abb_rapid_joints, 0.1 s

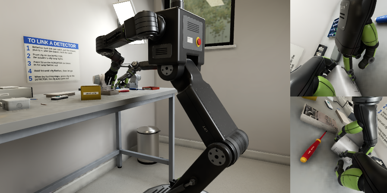R joints 61 33 -61 61 98 -61 -57, 593 -171 855, 4 9 -100, 37 93 10, 0, tips 33 78 95, 31 119 117, 6 40 64, -10 37 59, -22 38 55. L joints 81 -2 -97 58 49 -59 45, 618 -73 888, 11 21 -97, -90 43 -1, 75, tips 15 -3 124, 21 -92 126, 5 -93 125, -12 -93 122, -29 -99 105. Torso joints 428. Base. Camera -522 903 988, 64 -76 -12, -77 -64 -1
T_ROB_R: MoveAbsJ [60.7,33.4,-61.2,60.6,98.1,-60.6,-56.9], vmax, fine, tool0;
T_ROB_R: g_MoveTo 0.0;
T_ROB_R: Set_thumb [32.9,77.7,94.6];
T_ROB_R: Set_index [30.8,119.0,116.8];
T_ROB_R: Set_middle [5.6,40.5,64.2];
T_ROB_R: Set_ring [-9.8,37.4,58.5];
T_ROB_R: Set_little [-22.2,37.8,54.6];
T_ROB_L: MoveAbsJ [81.2,-2.0,-97.2,58.2,49.5,-59.0,44.9], vmax, fine, tool0;
T_ROB_L: g_MoveTo 74.8;
T_ROB_L: Set_thumb [14.9,-2.7,124.4];
T_ROB_L: Set_index [21.5,-92.3,125.5];
T_ROB_L: Set_middle [4.5,-92.8,125.4];
T_ROB_L: Set_ring [-12.2,-93.1,122.0];
T_ROB_L: Set_little [-28.8,-98.8,105.3];
Set_torso [427.6];
Set_base [0.0,0.0,0.0];

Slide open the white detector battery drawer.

T_ROB_R: MoveAbsJ [59.8,32.4,-62.6,58.6,96.3,-60.3,-57.5], vmax, fine, tool0;
T_ROB_R: Set_thumb [32.7,78.1,94.3];
T_ROB_R: Set_index [29.3,110.6,121.3];
T_ROB_R: Set_middle [5.6,40.1,64.1];
T_ROB_R: Set_ring [-9.8,37.5,58.4];
T_ROB_R: Set_little [-22.3,37.8,55.3];
T_ROB_L: MoveAbsJ [80.5,-2.0,-97.4,57.9,49.8,-58.2,44.4], vmax, fine, tool0;
T_ROB_L: g_MoveTo 59.7;
T_ROB_L: Set_thumb [16.5,-48.5,116.4];
T_ROB_L: Set_index [21.0,-65.5,124.3];
T_ROB_L: Set_middle [5.3,-79.4,123.8];
T_ROB_L: Set_ring [-12.2,-86.5,122.1];
T_ROB_L: Set_little [-29.5,-99.8,105.3];
